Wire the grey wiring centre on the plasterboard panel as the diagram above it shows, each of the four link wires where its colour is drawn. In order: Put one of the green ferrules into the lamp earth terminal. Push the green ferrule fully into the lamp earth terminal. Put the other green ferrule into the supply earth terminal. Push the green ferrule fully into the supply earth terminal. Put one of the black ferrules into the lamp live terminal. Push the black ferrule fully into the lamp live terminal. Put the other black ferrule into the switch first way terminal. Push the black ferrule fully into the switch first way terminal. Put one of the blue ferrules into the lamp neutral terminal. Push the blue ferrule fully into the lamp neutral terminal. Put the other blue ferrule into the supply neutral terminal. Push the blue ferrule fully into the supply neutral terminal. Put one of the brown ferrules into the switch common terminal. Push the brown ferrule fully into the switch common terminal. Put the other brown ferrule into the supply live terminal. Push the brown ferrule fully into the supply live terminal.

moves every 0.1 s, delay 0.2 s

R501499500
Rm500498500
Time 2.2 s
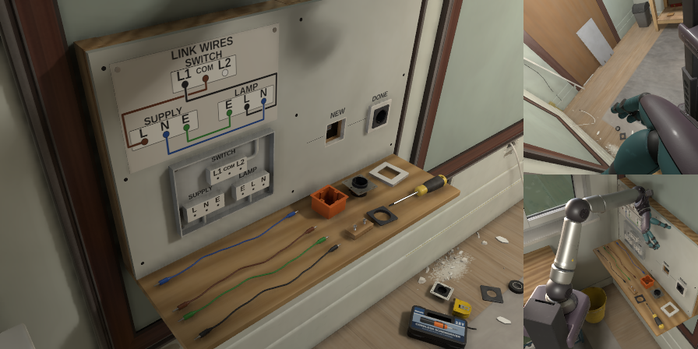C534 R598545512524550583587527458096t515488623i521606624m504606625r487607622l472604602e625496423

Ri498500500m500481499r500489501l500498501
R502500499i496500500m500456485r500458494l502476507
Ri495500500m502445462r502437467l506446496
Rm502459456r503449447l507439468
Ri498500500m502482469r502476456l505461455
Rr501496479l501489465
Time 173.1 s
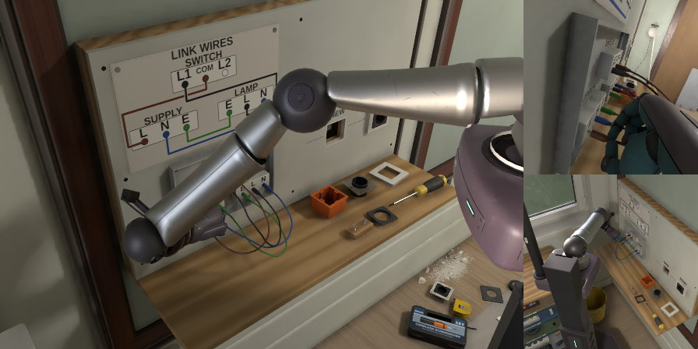C534 R469668447499585553575465556000t516538605i519552607m506544568r490540561l480539555e516580421

R491497514m500500497r500501497l500501498
R491497515m500500497
R492498514500500501500m500501498
R493497510
R496497507m500501499r499501499l500501499
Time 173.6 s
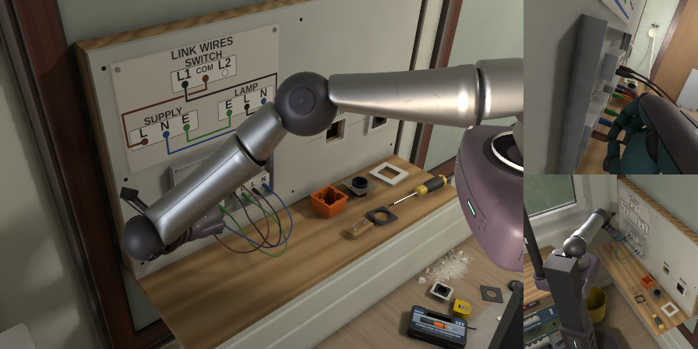C534 R468668449499585553575465556000t514540604i519552607m506544563r490541557l479540552e516581421

R498498504
R501498501
R502499499r500502499l500501500
R503499498
R503499498
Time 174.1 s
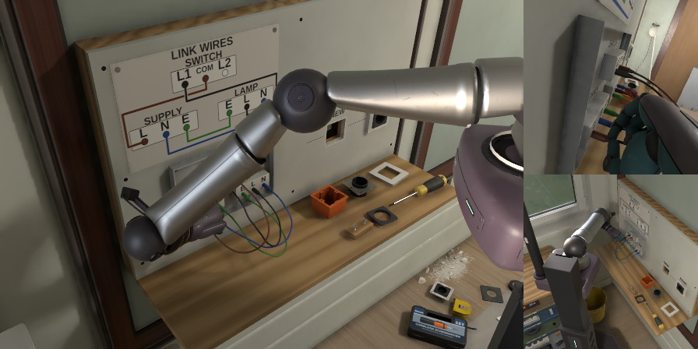C534 R468668449498584554575466556000t515540604i519552607m506545563r490542556l478541551e516580421

hold
R502499499t505516491
hold
Ri504484488
Rt504514492i503485490
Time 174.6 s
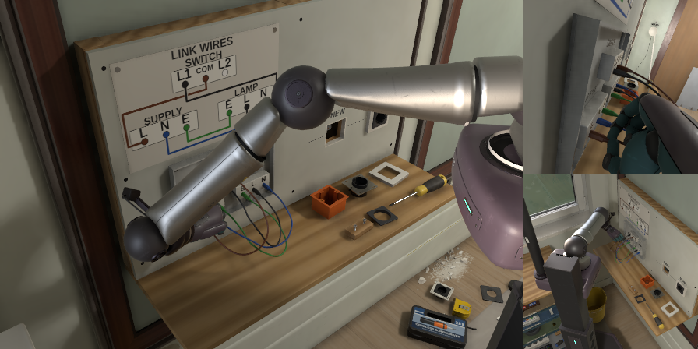C534 R469668448498584554575466556000t516541604i519550607m506545562r490543556l478542551e516579422

hold
Rt503509494i502491493m500500502r500499502l500499501
Rt502500499i500502498m500498507r500499504l501499503
Rt501492501i498510500m500499507r500496507l501498507
Rt501491502i498511501m500499509r500498508l501498506
Rt501493501i499509501
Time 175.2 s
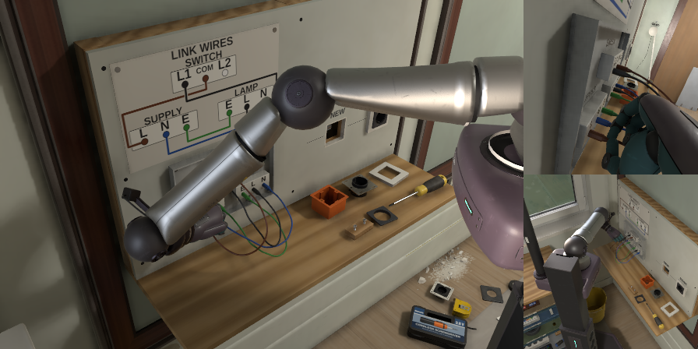C534 R469668448498584553575466556000t517540605i519553607m506544567r490542559l478541553e516579421

Rt500497501i499503501l500499502
Rl500500502
Rt500501500i500499500r500500501
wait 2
R502491494t499488500i499511499
R505482487t498486500i498515500
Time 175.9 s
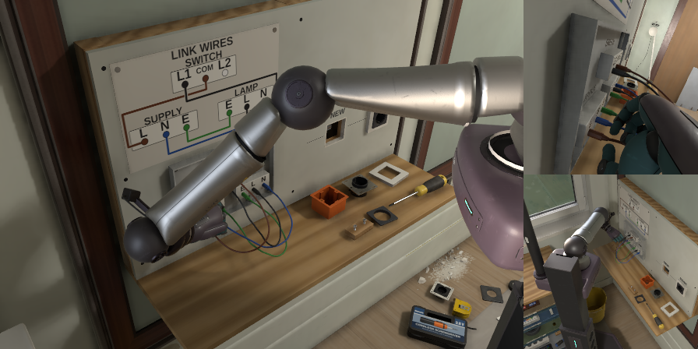C534 R469668448498584554575466556005t518533606i518562608m507543574r490540566l479539560e516579421

R514474475499499501500t497486501i498513500
R526470470499497503500t498493500
R536468476497493506500t500497500
R543466488495489509500
R549463499493487512500
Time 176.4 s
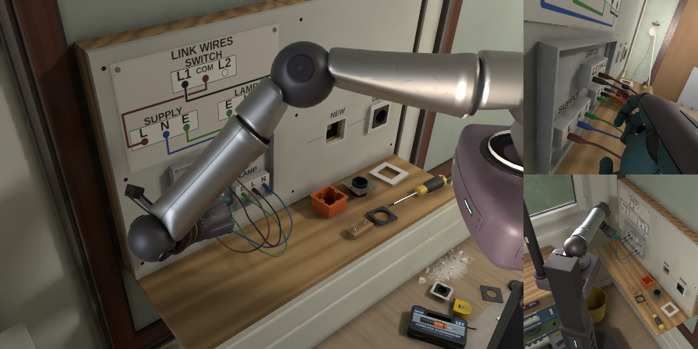C534 R473660440495585553575468558028t515517607i516577608m507543574r490540566l479539560e516570423

R554460504492485514500e531428542
R556459506492484514500
R557460506492484514500
R551465505492485512500
R543471503494488510500
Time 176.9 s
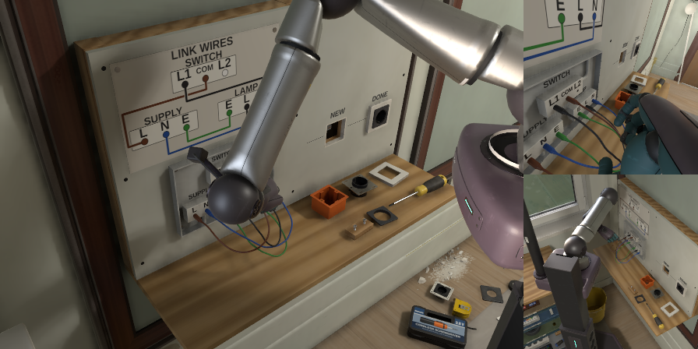C534 R495642439467586539563489577028t516517607i516577608m507543574r490540566l479539560e529535440

R529480502496492507500
R516490501
hold
hold
R502499500
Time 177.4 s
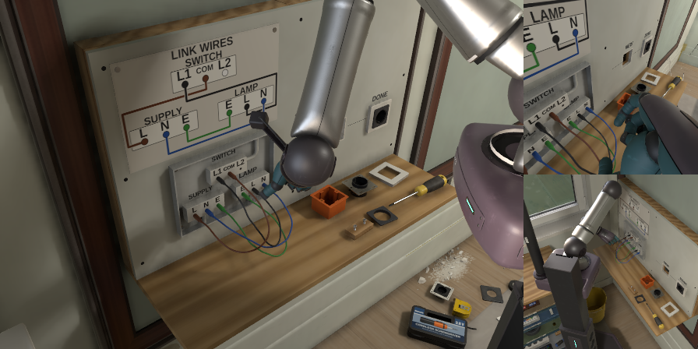C534 R505634439454584530554500584028t516517607i516577608m507543574r490540566l479539560e539523445

hold
hold
hold
hold
hold
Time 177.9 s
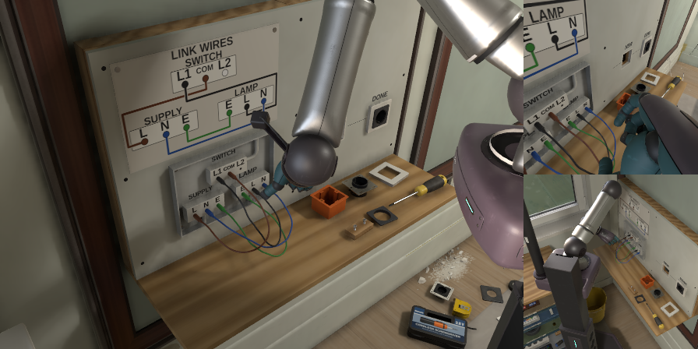C534 R506634439454584530555500584028t516517607i516577608m507543574r490540566l479539560e539522445

hold
hold
hold
hold
hold
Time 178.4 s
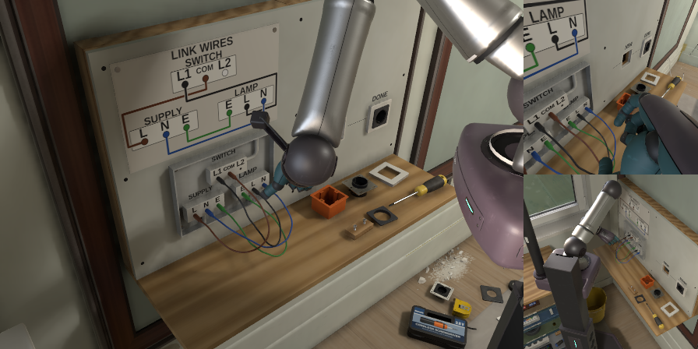C534 R506634439454584530555500584028t516517607i516577608m507543574r490540566l479539560e539522445

done
